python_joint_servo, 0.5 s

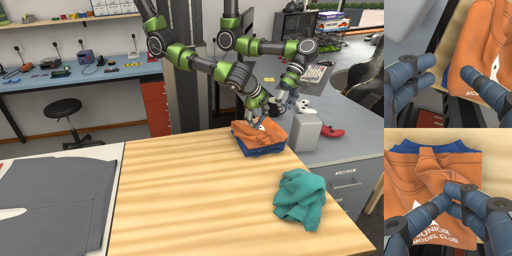R joints -45 20 62 41 -58 112, 420 219 134, -1 8 -100, 14 -99 -8, 0, tips 0 -5 145, 12 4 146, -12 4 146. L joints 44 -8 100 41 -107 75, 348 374 157, 2 -5 -100, 37 -93 5, 26, tips 0 22 146, 12 -21 147, -12 -21 146. Torso joints 836. Base. Camera 1134 -121 632, -83 9 -55, 15 99 -7
right.servo_j([-0.787, 0.344, 1.084, 0.717, -1.017, 1.959])
right.gripper.move(0.000)
right.move_thumb(0.000, -0.005, 0.145)
right.move_index(0.012, 0.004, 0.146)
right.move_middle(-0.012, 0.004, 0.146)
left.servo_j([0.769, -0.140, 1.751, 0.719, -1.865, 1.304])
left.gripper.move(0.026)
left.move_thumb(0.000, 0.022, 0.146)
left.move_index(0.012, -0.021, 0.147)
left.move_middle(-0.012, -0.021, 0.146)
torso.move(0.836)
base.move(0.000, 0.000, 0.000)

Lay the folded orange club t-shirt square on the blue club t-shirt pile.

right.servo_j([-0.841, 0.445, 0.932, 0.617, -0.971, 2.041])
right.gripper.move(0.030)
right.move_thumb(0.000, -0.024, 0.146)
right.move_index(0.012, 0.023, 0.147)
right.move_middle(-0.012, 0.023, 0.146)
left.gripper.move(0.025)
